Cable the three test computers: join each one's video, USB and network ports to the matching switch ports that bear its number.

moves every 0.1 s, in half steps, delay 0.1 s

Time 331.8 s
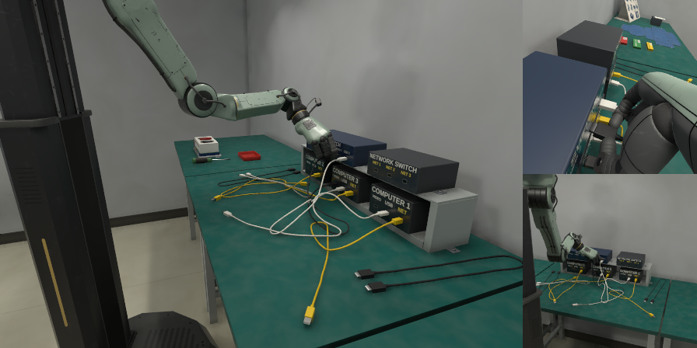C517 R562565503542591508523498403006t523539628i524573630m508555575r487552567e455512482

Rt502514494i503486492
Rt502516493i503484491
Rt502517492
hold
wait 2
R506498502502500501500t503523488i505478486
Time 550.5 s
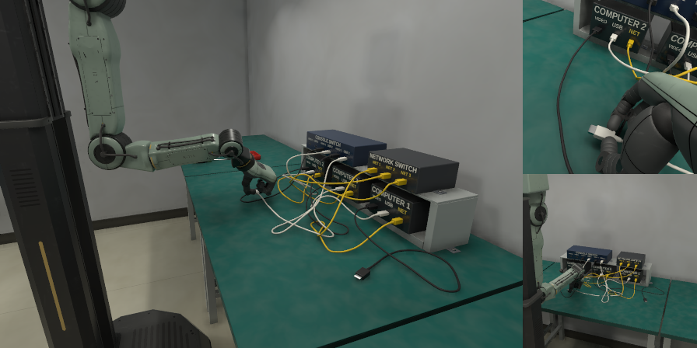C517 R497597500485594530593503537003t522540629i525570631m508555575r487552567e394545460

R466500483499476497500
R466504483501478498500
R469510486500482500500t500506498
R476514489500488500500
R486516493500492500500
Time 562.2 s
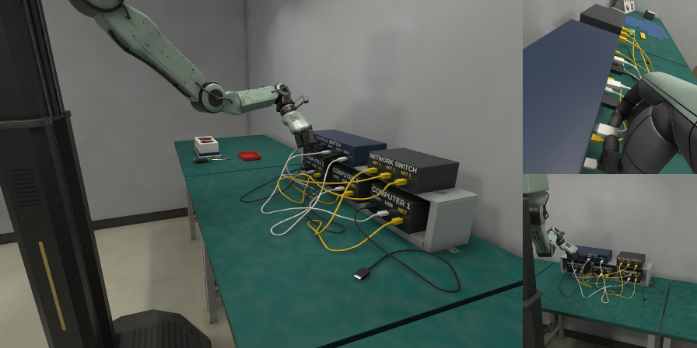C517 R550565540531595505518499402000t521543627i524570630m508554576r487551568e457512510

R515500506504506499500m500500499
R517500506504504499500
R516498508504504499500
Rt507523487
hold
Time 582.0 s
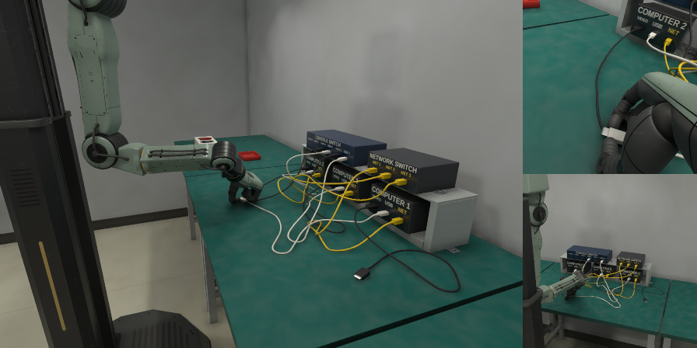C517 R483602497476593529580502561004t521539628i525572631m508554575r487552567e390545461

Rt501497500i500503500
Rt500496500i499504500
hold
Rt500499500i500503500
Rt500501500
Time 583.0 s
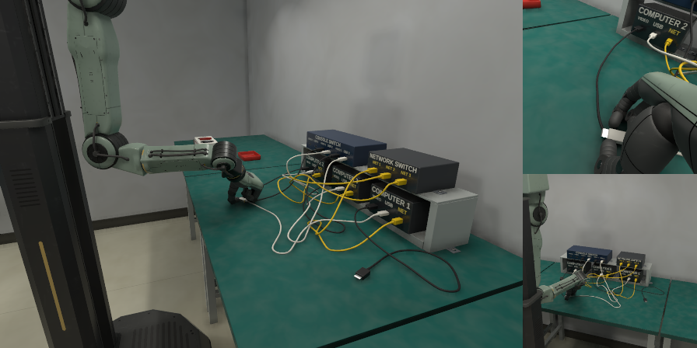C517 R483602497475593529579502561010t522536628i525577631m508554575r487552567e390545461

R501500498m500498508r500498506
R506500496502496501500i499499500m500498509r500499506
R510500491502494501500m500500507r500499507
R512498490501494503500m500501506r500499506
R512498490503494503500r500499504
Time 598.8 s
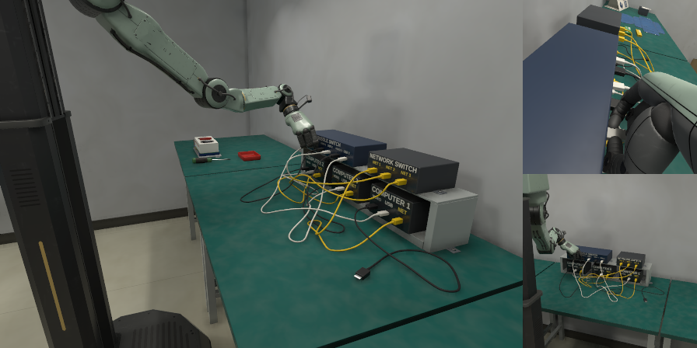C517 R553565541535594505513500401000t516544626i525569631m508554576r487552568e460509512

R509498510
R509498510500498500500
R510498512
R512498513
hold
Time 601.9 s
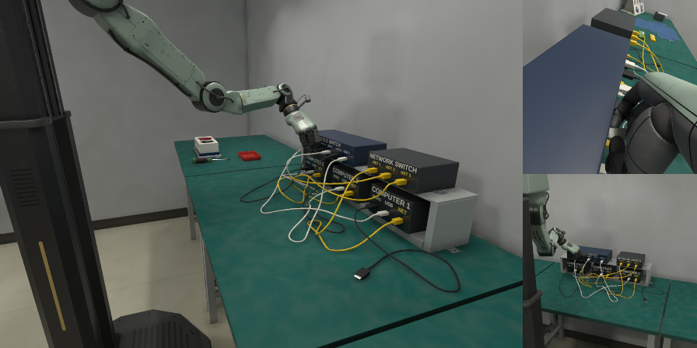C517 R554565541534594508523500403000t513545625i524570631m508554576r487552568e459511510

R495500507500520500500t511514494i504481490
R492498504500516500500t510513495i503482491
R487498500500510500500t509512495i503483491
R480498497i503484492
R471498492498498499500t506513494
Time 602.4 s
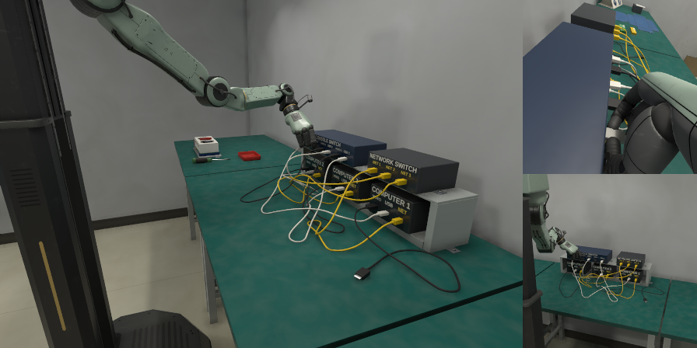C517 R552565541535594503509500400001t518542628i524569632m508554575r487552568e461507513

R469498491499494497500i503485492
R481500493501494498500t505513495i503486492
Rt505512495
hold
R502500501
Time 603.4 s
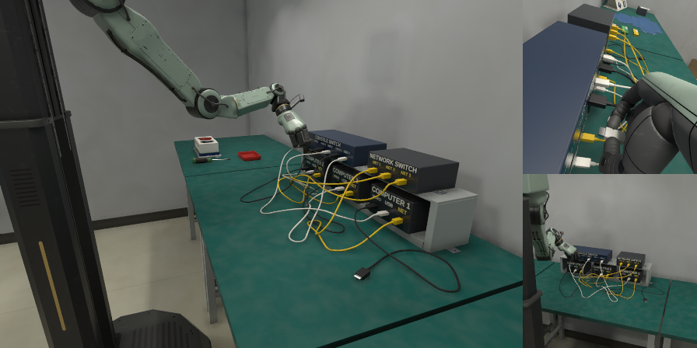C517 R544564539535593505515500401001t519541628i525569632m508554575r487552568e453516508

R440498484500476500500
R438500484500472500500
R439502482500464500500
R442506479500456500500
R446508478500452500500
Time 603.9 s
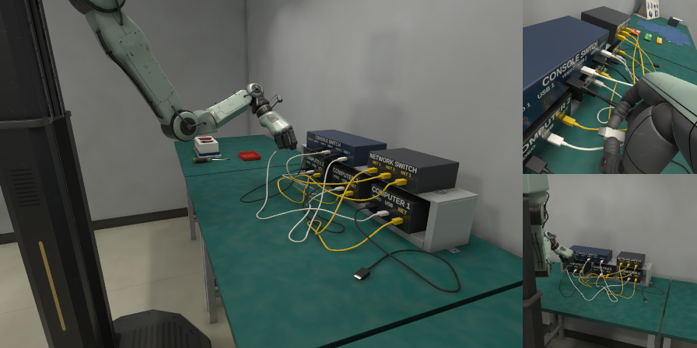C517 R528564535532593515543500410001t519541628i525569632m508554575r487552568e436533495

R449508477500450500500
R453510478500448500500
R454510479500448500500
R455510477500448500500
R456514473500448500500
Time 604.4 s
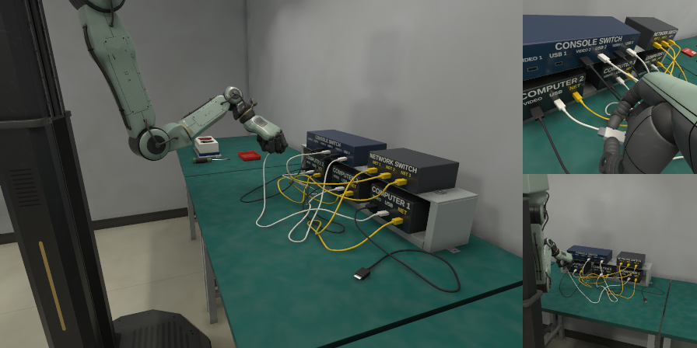C517 R513566529521594528581500441001t519541628i525569632m508554575r487552568e416543475

R460518470502448501500
R463522467502450501500
R468526465500450500500
R471528464500450500500
R473528463500452500500
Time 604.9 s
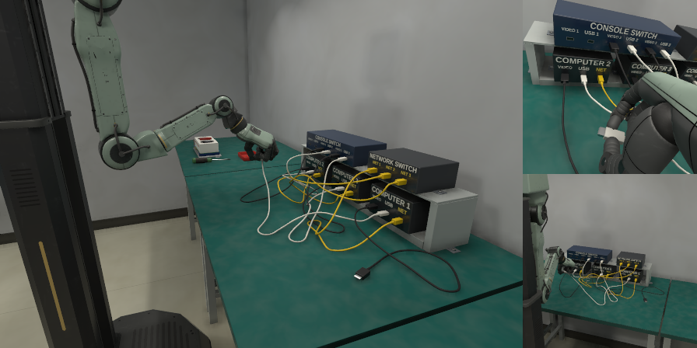C517 R502572521504594535599500487001t519541628i525569632m508554575r487552568e400545460

R475526463500454500500
R473528464500454500500
R473532464500454500500
R470538461499456502500
R466550453499458502500
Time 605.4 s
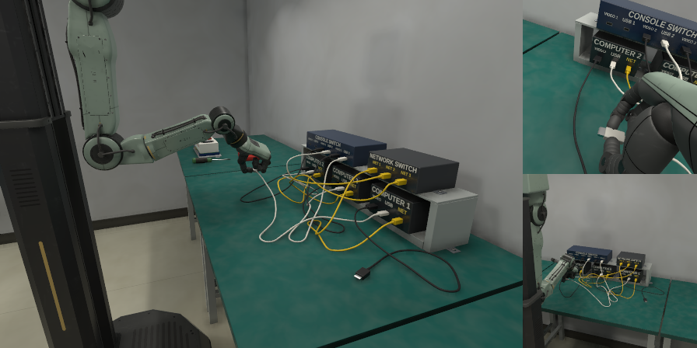C517 R494581510489594533595500531001t519541628i525569632m508554575r487552568e391545458

R465560449500460500500
R468558454500468500500
R474548465498476499500
R482536474498482499500
R487524483497488501500
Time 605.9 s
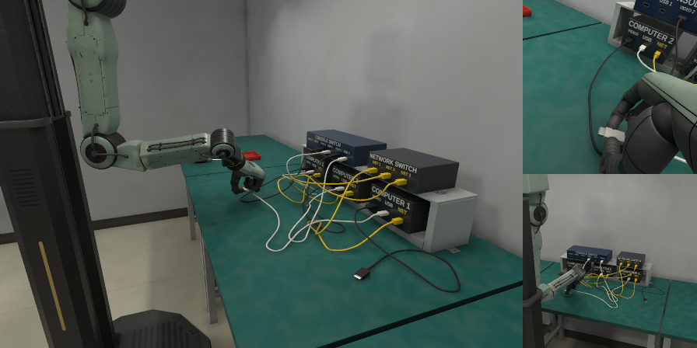C517 R485595499480594529581500558001t519541628i525569632m508554575r487552568e389544460

R493512491
R499502497500498500500
R501500498
hold
R500502500498500499500
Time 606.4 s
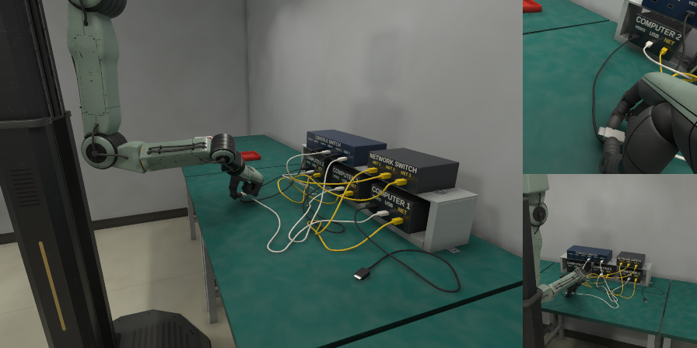C517 R484597497478594527579500562001t519541628i525569632m508554575r487552568e390545461

R499510502497502497500
R497516501496502494500
R497518501498502495500
R500514500
R500508500
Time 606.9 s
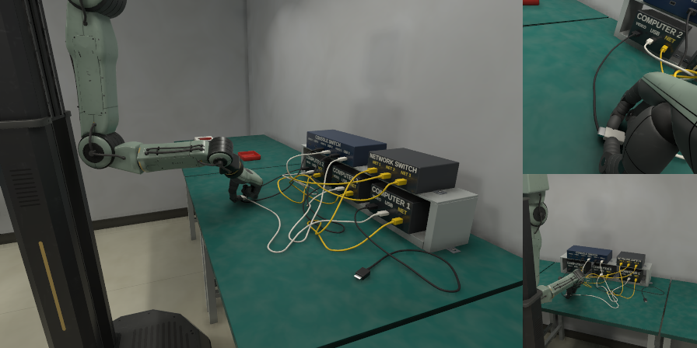C517 R484601497481595526579499561001t519541628i525569632m508554575r487552568e388544461

R502504501
R500502500
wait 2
Rt504512495m499499501
Rt503510496m499499503
Rm499499503
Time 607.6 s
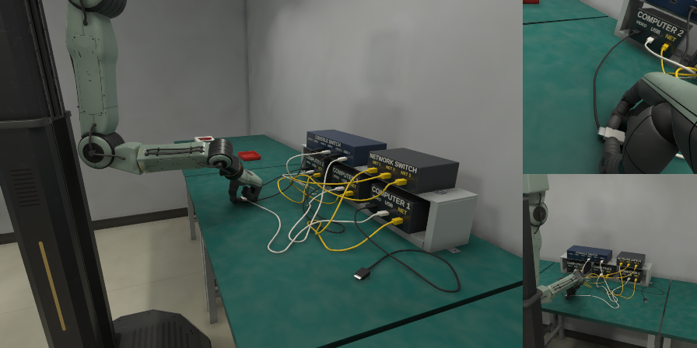C517 R484602497482595526579499561001t519541628i525569632m508553576r487552568e387544461

Rm500499503
Rm500499502
Rm500498502
Rm500498502
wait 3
Rm500500505
hold
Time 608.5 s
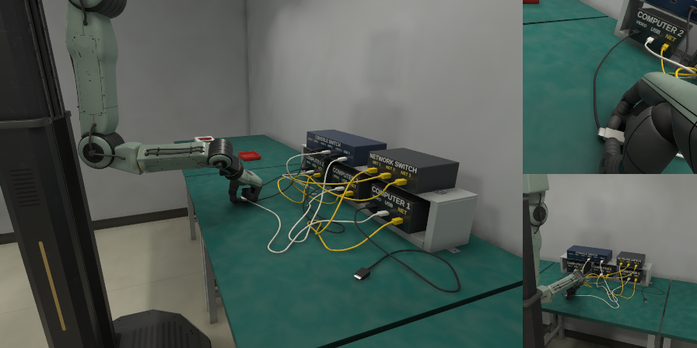C517 R484602497482595526579499561000t518541628i525569632m507550582r487552568e387544461

Rm500501505
Rm500500504
hold
Rm500499502
Rm500499502
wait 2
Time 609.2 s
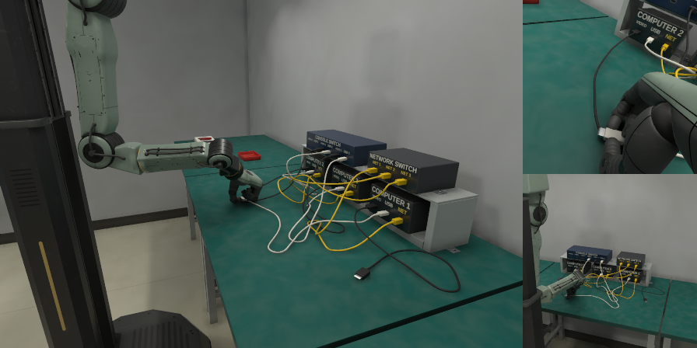C517 R484602497482595526579499561000t518541628i525569632m507549590r487552568e387544461

R500502500
hold
R500502500
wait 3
Rt502505498i501493496m500499501
Rt500499500i500499500m500500501
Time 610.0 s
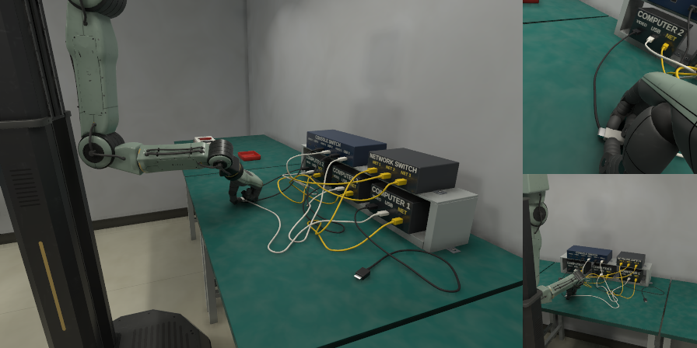C517 R484602497482595526579499561000t518541628i525569632m507549591r487552568e387544461

Ri500501500m500500499
Rm500501499
Rt501500500i500501500
Rt501499500
Rt501495500i500505499r500500501
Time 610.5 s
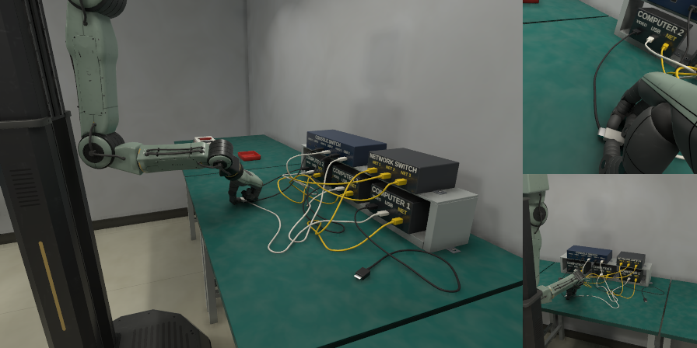C517 R484602497482595526579499561002t518539628i525571632m507549590r487552568e387544461

Rt502495500i499507498m500502500r500498505
Rt503497500i499505498r500497508
Rt503501500i499501499m501502499r500497508
Rt502503500r500499506
Rm500501500r500500504
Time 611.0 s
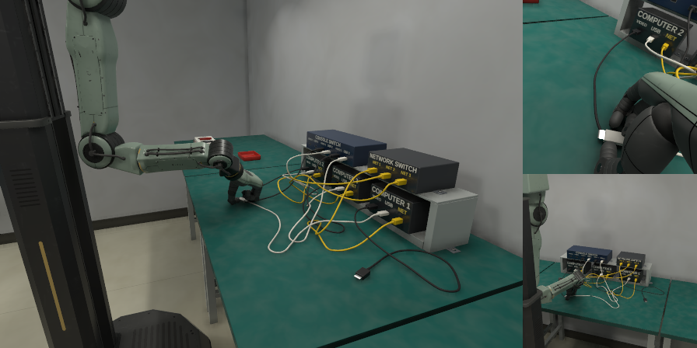C517 R484602497482595526579499561011t521534628i524577630m508551590r487549575e387544461

Rm500501500
Rr500500501
hold
R503500499500494500500
R507500494503482503500
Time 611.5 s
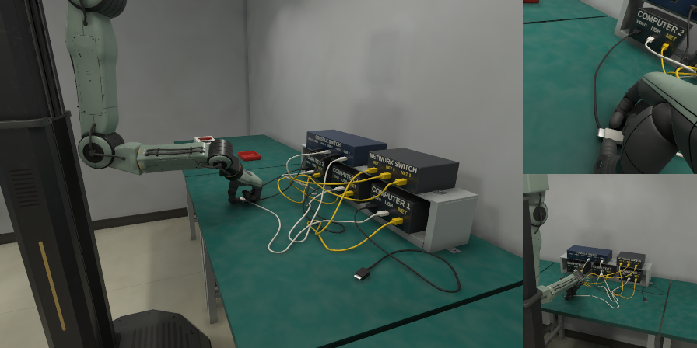C517 R484602497482595526579499561008t522537628i524576630m508552589r487549579e387544461

R511502493504476506500
R514502492504474506500
R509500493504480506500
hold
R498500499500498500500
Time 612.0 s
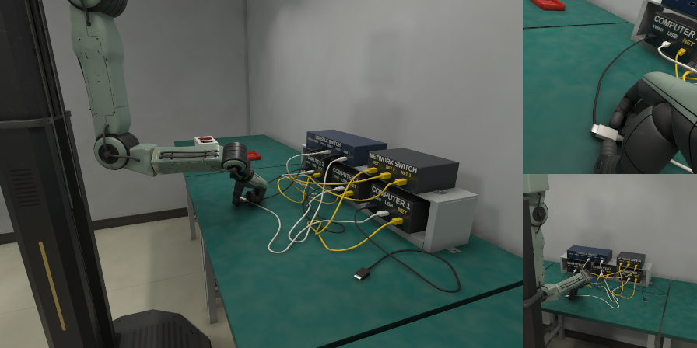C517 R486602495473593525566500575008t522537628i524576630m508552589r487549579e399545461

R499500502
hold
hold
hold
hold
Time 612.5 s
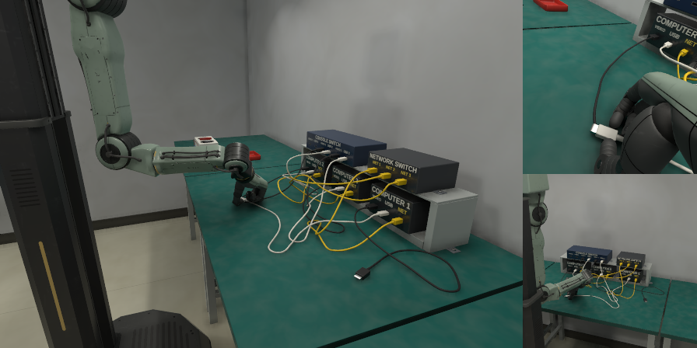C517 R486602495473593524566500575008t522537628i524576630m508552589r487549579e400545461

hold
Rt500503500i500496500
Rt500504500
Ri500496500
Ri500496500
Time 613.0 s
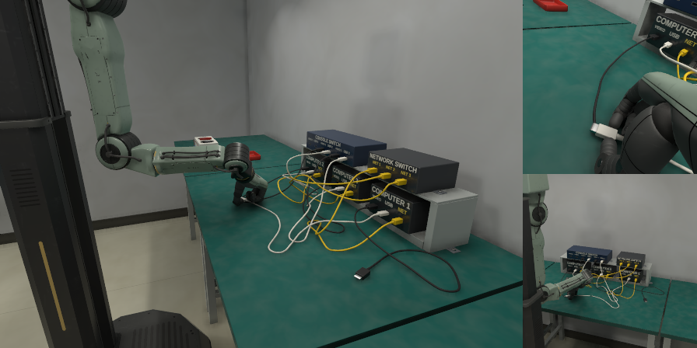C517 R486602495473593524566500575005t522539628i524574630m508552589r487549579e400545461

Rt500499499i500498499
Rt501510495i502489494m500500497r500500498
Rt503520489i504481488m500500496r500500496
Rt504524487i505479487m500500496
Rm500500496r500500497
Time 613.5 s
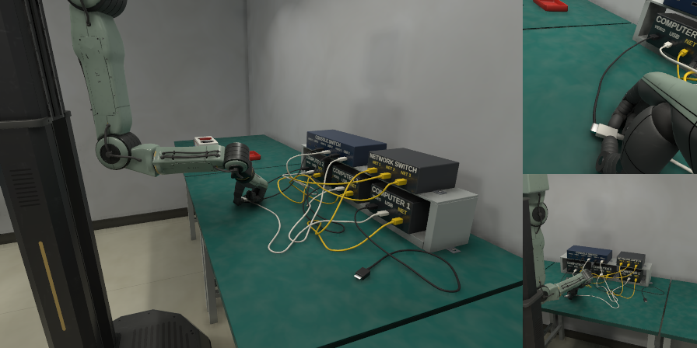C517 R486602495473593524566500575001t522541627i525570629m508552587r487549577e400545461

Rt504524486i505478487m500500496r500500497
Rm500500496r500500497
Rm500500496r500501497
Rm500500496r500501497
hold
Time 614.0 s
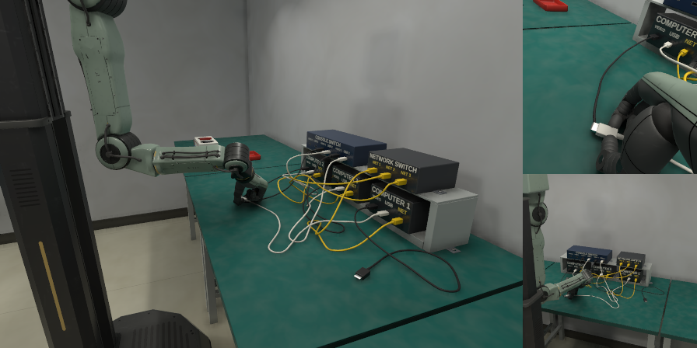C517 R486602495473593524566500575000t522542627i524570629m508552580r487549572e400545461

Rm500501497r500501497
hold
hold
R500494500t503520489i504481489m500501499r499501499
R500486500t502518491i503483491
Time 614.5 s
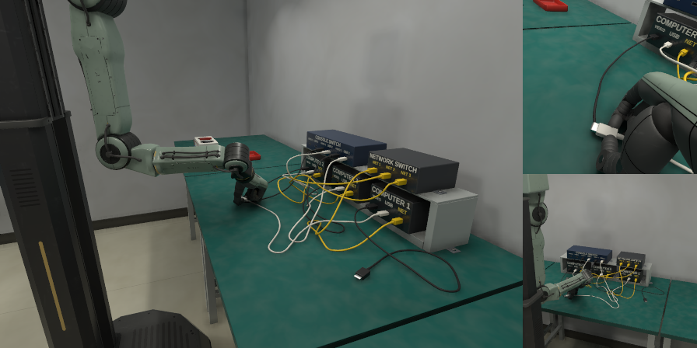C517 R486602495473593524566500575001t522542627i524570629m508553576r487551568e400545461

R500482500t502516492i503484492r500501499
R500482500t502515492i501485492
R502486501i499486493
R504488501t503514492i501487493
Rt503514493
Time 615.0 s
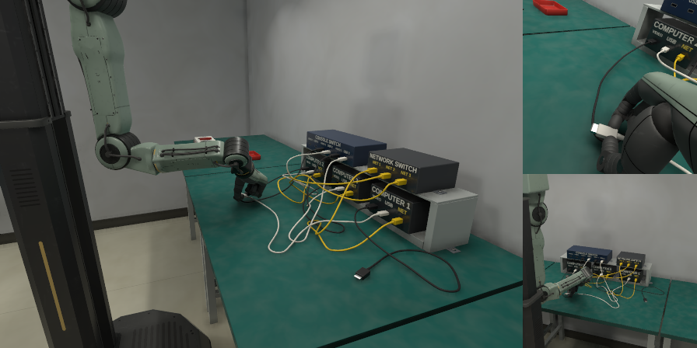C517 R486598495473593524566500575001t521541628i524570630m508554575r486552567e399545461

hold
hold
Ri503488494m499499504
Rm499500505
Rm500500505
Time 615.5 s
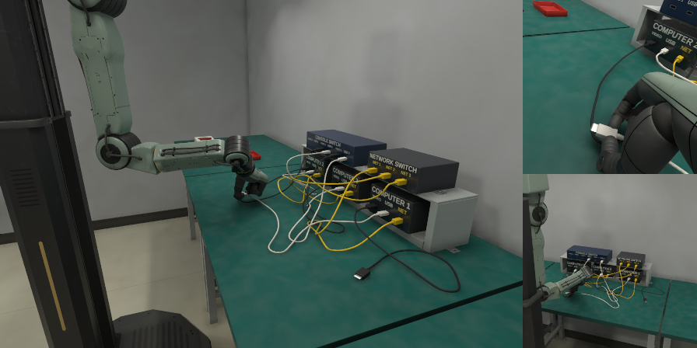C517 R486597495473593524566500575001t522541628i525570630m508554576r486552567e400545461

Rt503513493m500500505
Rm500500505
Rm500501506
Rm500501506
Rm500500505
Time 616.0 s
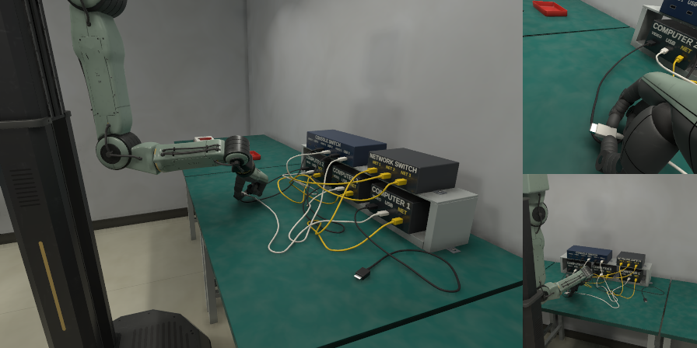C517 R486597495473593524566500575002t523541628i527570630m508554585r486552567e400545461

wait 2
Rm500497501
Rm500499503
Rm500499503
Rm500500504
Rm500499503
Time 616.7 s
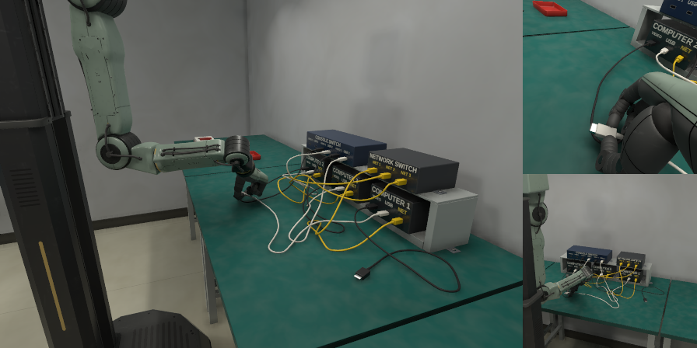C517 R486597495473593524566500575001t523541628i527570630m508552593r486552567e400545461

Rm500499503
Rm500499503
hold
hold
Rm500498502
Rm500499503
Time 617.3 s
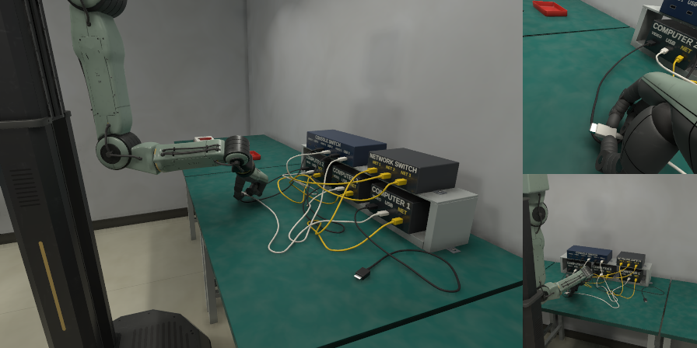C517 R486597495473593524566500575000t523541628i527570630m508550598r486552567e400545461

Rm500499503
Rm500500503
Rm500500504
hold
Rm500500504
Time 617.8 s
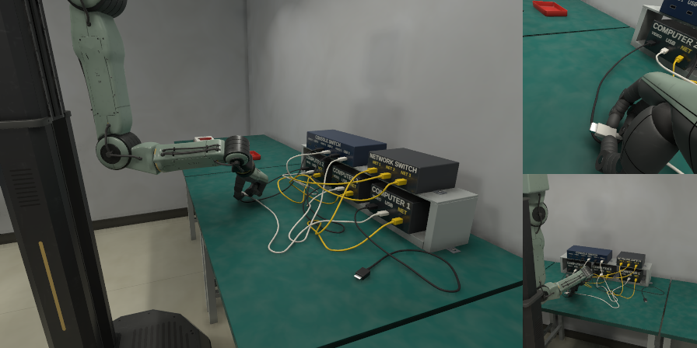C517 R486597495473593524566500575000t523541628i527570630m508548602r486552567e400545461

hold
hold
Rm500500504
hold
hold
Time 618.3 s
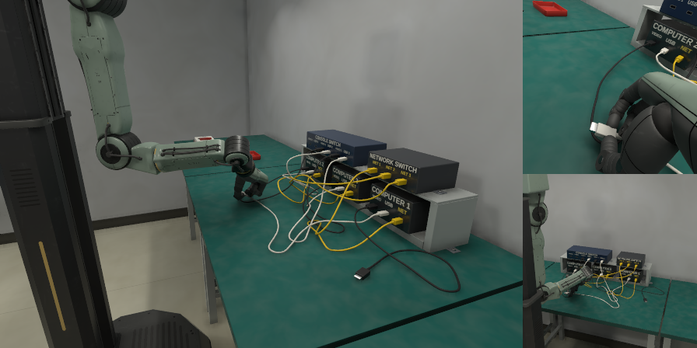C517 R486597495473593524566500575000t522541628i527570630m508547606r486552567e400545461

Rm499500504
hold
Rm500501504
Rm500501504
hold
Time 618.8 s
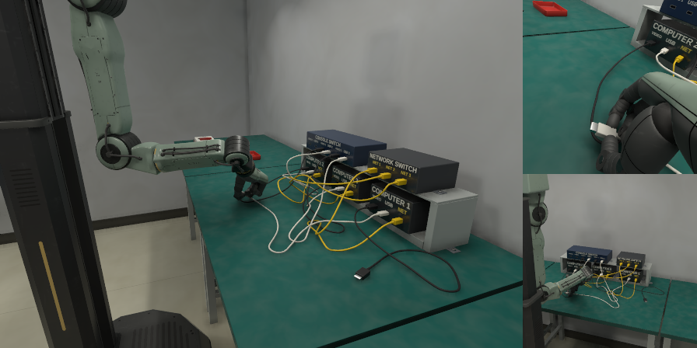C517 R486597495473593524566500575000t522542627i527570630m507546609r486552567e400545461

hold
Rm500501504
hold
Rm500501504
Rm500502505
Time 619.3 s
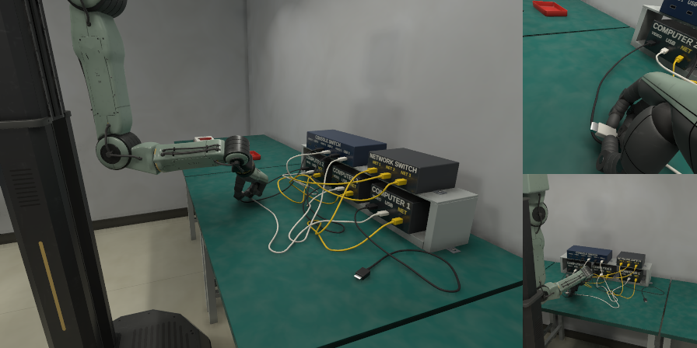C517 R486597495473593524566500575000t522542627i527570630m507545611r486552567e400545461

hold
Rm500502505
hold
hold
hold
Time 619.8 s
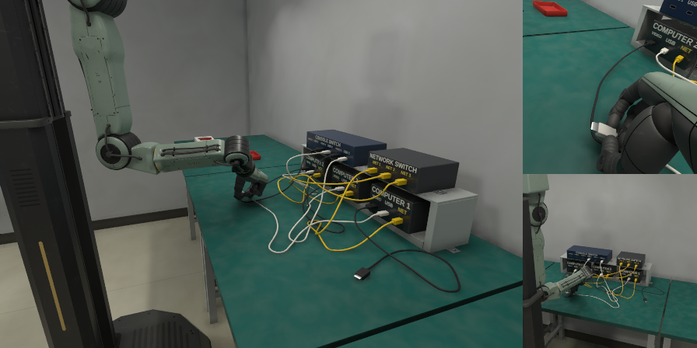C517 R486597495473593524566500575000t522542627i527570631m508545614r486552567e400545461

R507484511500510500500
R514468524500524500500
R521452535500536500500
R526442546502546501500
R527444548502550501500
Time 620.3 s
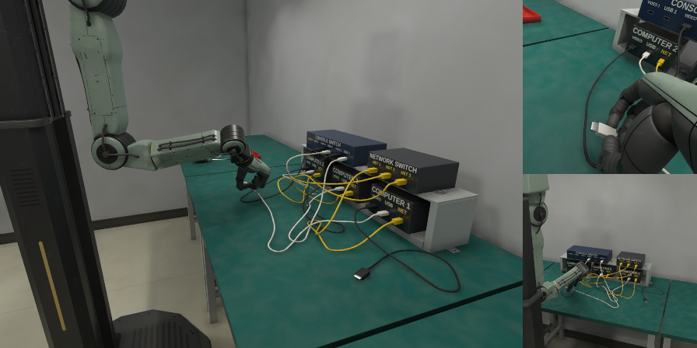C517 R490589501478593529580500560000t522542627i527570631m508545614r486552567e397545461

R527450544500548500500
R523458541500546500500
R522466538500546500500
R520472537500544500500
R520474537501544498500
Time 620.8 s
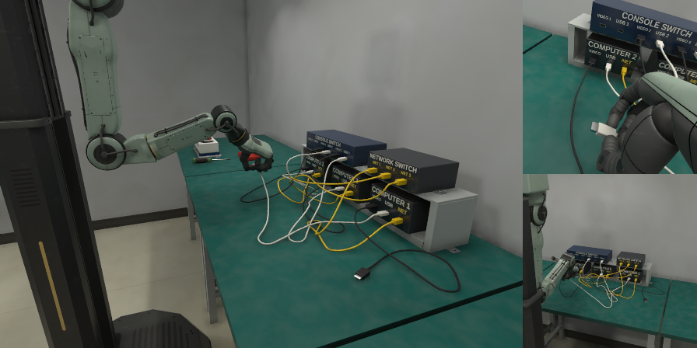C517 R498577513492593536598501518000t522542627i527570631m508545614r486552567e393545458

R521474535501546498500
R521476535500546500500
R523476536500546500500
R527476537498550499500
R532478535497552501500
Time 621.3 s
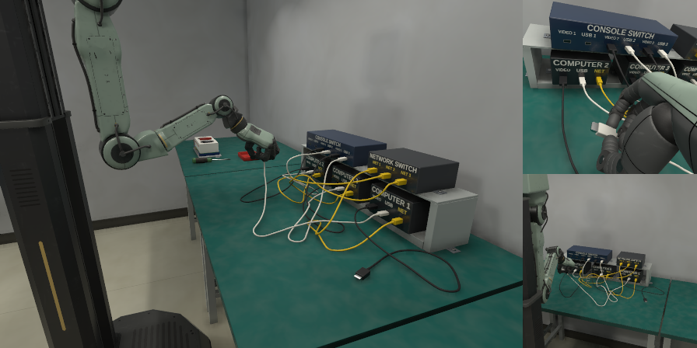C517 R505570523509593535597500474000t522542627i527570631m508545614r486552567e400545460

R537482533499550502500
R541486528500550500500
R545488523500552500500
R547488522499552502500
R549488522499552502500
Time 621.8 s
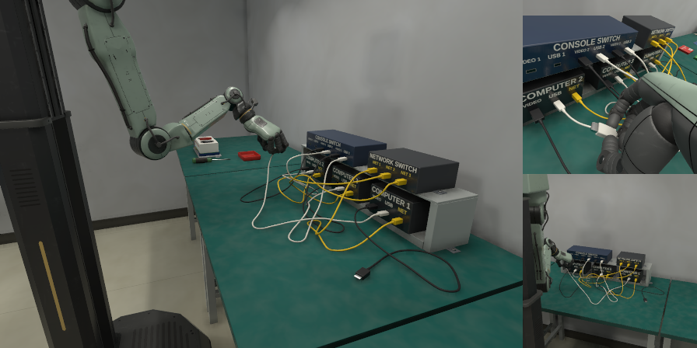C517 R516566531525593526572500431000t522542627i527570631m508545614r486552567e417543476

R552490521497550501500
R554496520497548501500
R557498519500544500500
R559504513500538500500
R560510509499530502500
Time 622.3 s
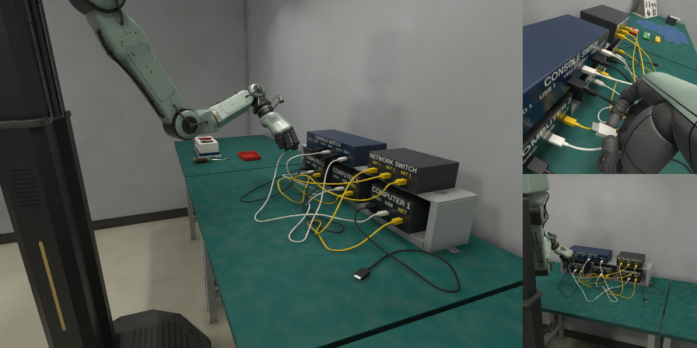C517 R532565536533594512534500406000t522542627i527570631m508545614r486552567e437532496

R551512506499520502500
R537512503500512500500
R521508501500506500500
hold
hold
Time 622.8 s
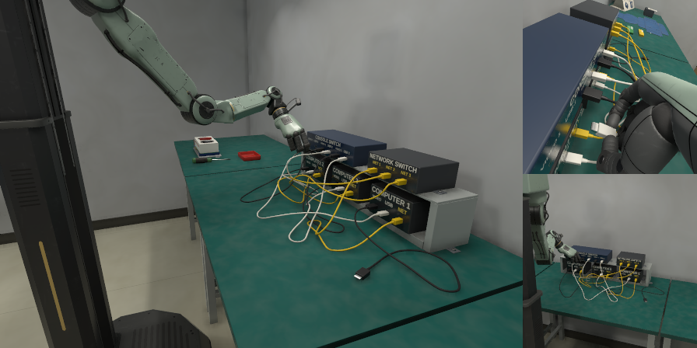C517 R543568537533594506519500402000t522542627i527570631m508545614r486552567e450521505

hold
Rm500497498
Rm500496496
hold
hold
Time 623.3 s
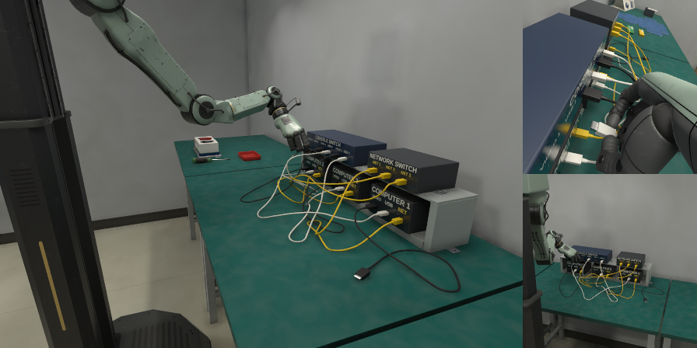C517 R543567537534594507520500402000t523542627i527570631m508542611r486552567e450521505

hold
hold
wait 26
R494500498 B503500500
R487500495 B506500500
R482500496 B509500500
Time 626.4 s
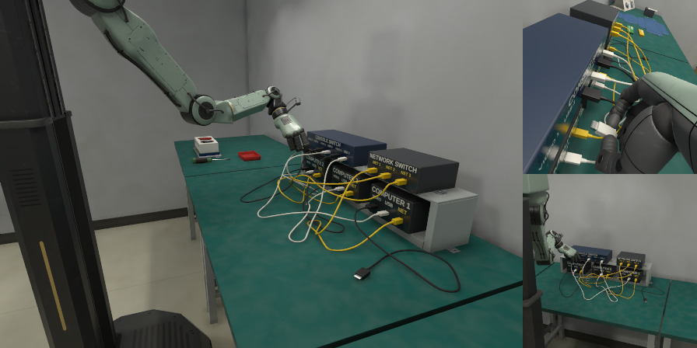C517 R542567537534594507520500402000t523542627i527570631m508542611r486552567e450522505

R481502495 B512500500
R479500492 B513500500
R477502492 B512500500
R481500495 B510500500
R485498494 B507500500
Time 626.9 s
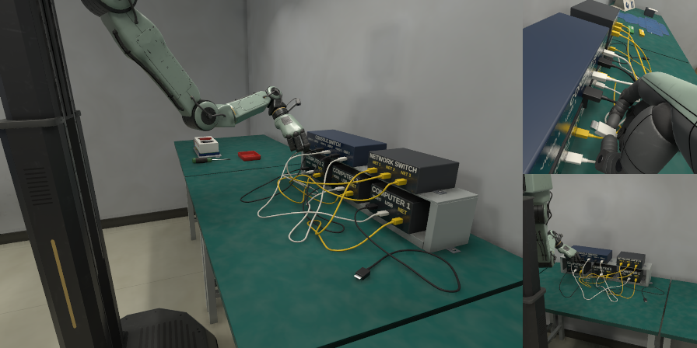C517 R543568537534594507520500402000t523542627i527570631m508542611r486552567e451526504

R491498497 B504500500
hold
R500500500
hold
hold
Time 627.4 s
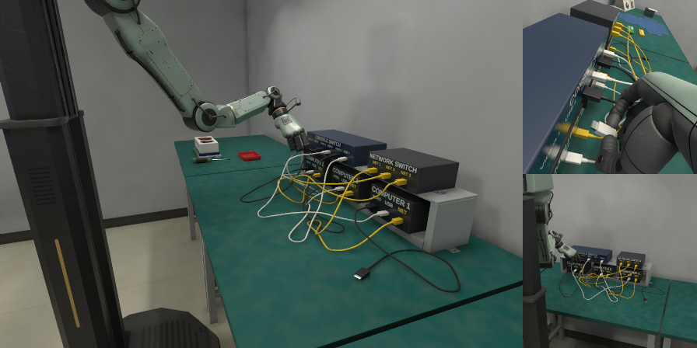C517 R542567537534594507520500402000t523542627i527570631m508542611r486552567e451527504

R504498501495500507500
R509494503493498514500
R515492506491498520500
R515494506487500523500
R512492507488500521500
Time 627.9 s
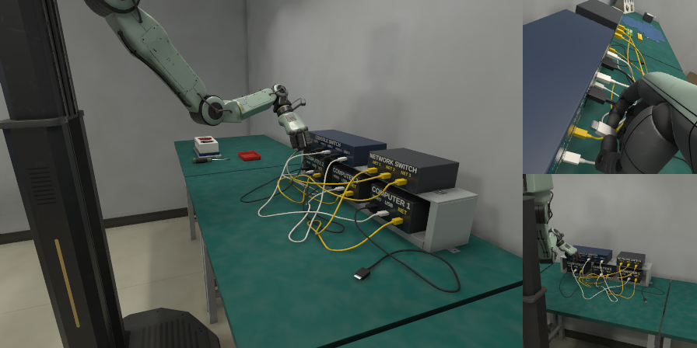C517 R544567538522597501521496402000t523542627i527570631m508542611r486552567e457522507

R511492506489500517500
R508494503493500514500
R504494501497500509500
R502498501499500504500
hold
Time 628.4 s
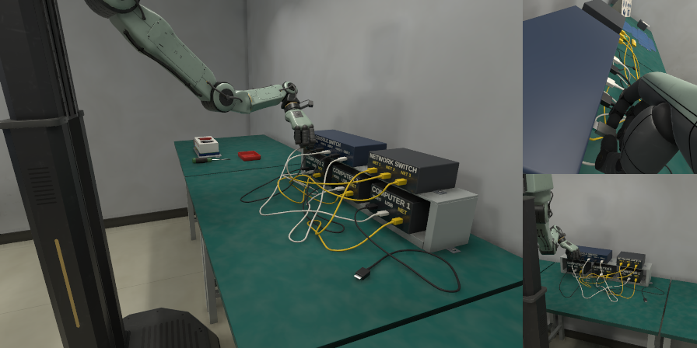C517 R546565538509599493522492403000t523542627i527570631m508542611r486552567e465512514

hold
hold
R504498499
R510498502
R512498502
R509500503
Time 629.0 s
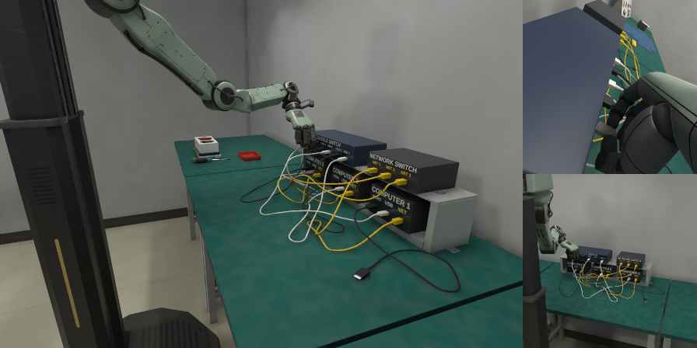C517 R547565539509599493522491403000t523542627i527570631m508542611r486552567e467510514

R508500503
R508500503
R508498503
R509498503500498500500
hold
